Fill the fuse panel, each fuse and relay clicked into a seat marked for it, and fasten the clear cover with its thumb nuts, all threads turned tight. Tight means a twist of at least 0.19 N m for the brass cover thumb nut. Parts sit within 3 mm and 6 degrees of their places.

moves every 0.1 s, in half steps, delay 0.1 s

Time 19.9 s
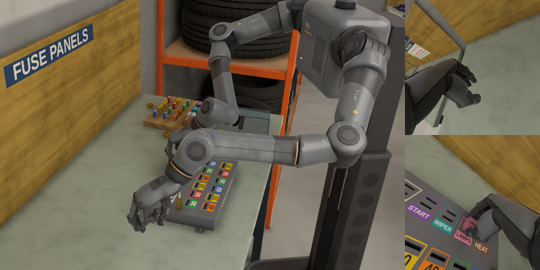C528 R494700590502600499404502528023t516526623i525566625m506566624r486543556e527616667 L480674477500600500594500535030t517476624i526430625m506430624r487460567e593628497

R500504502t504533487i499483494m500485494
R500502502t501512497i500494498m500495498
Rt500499500i500501500m500501500
R502500502t500499500i500501500m500501500
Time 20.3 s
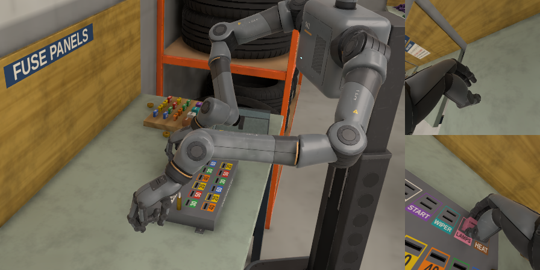C528 R494700590502600499404502528025t516525623i525567625m506567624r486543556e527616668 L480674477500600500594500535030t517476624i526430625m506430624r487460567e593628497

R502498502t500499500i500502500m500502500
R500496500t500498500i500502500m500502500
R500480500t500494500i500505500m500505500r500499502
R500460502t500491500i501508500m500509500r500499505
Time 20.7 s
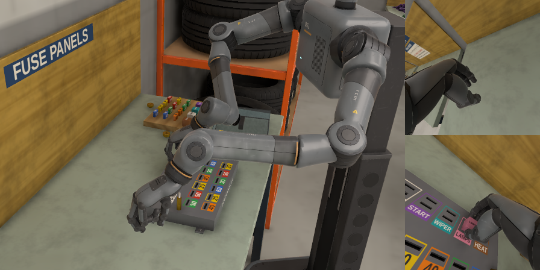C528 R494700590502600499404502528030t516523624i526569625m506570624r486543556e527616668 L480674477500600500594500535030t517476624i526430625m506430624r487460567e593628497

R502434510t500494500m500506500r500499505e490464522
R504418522i500503500r500499505e488450535
R506428550t501500500i500501500r500499505
R511452579r500499505
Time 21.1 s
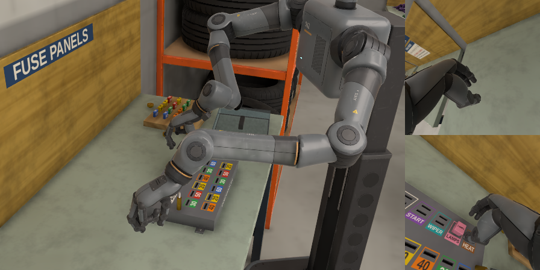C528 R494685594502600499404502528044t516516624i526576625m506577624r487541562e525608673 L480674477500600500594500535030t517476624i526430625m506430624r487460567e593628497

R512480597
R513500601500502500500t500501500e529478588
R515506603e534474583
R515508601e540474580
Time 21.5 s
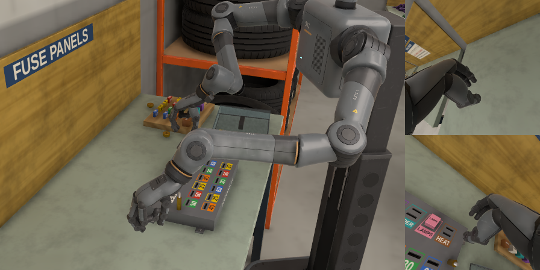C528 R497681615501600498404502528043t517517624i526576625m506577624r487541566e528602692 L480674477500600500594500535030t517476624i526430625m506430624r487460567e593628497

R515508601502500500500e548474581
R513506601e553474574
R513506601e556468568
R515506601500502500500e561468563
